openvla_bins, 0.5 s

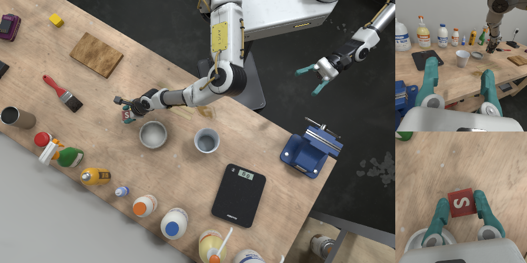R -287 -69 1067, -65 23 72, -15 -97 17, 40. L 362 -162 865, -83 55 -2, -54 -81 25, 72. Camera 1096, 0 -17 -99

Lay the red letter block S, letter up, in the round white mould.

193 173 120 128 117 69 112 129 128 128 128 128 128 255
